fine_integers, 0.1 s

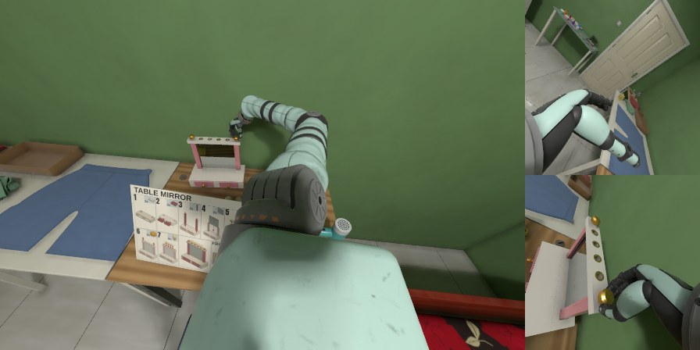R 253 -772 253, -2 0 -100, 85 -52 -2, 21, tips 12 24 104, 18 58 105, 4 57 105. L 407 108 363, 48 -88 1, -84 -46 29, 81, tips 13 10 103, 18 -89 104, 3 -89 105. Base. Head -80 45. Camera 28 -84 723, 9 -70 -71, -98 -17 5
25277,-77189,25337,-27344,-15296,253,2083,1193,2410,10395,1772,5825,10536,371,5681,10474,40667,10775,36317,16116,-6537,13663,8060,1268,1028,10332,1784,-8898,10428,341,-8946,10526,0,0,0,-13963,7771

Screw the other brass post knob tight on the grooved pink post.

25325,-76962,25377,-29957,-9144,85,339,1393,3910,9895,1771,4701,10140,368,5246,10293,40632,10828,36316,16113,-6540,13671,8060,1267,1025,10334,1784,-8896,10429,341,-8945,10527,8,5,4,-13946,7774
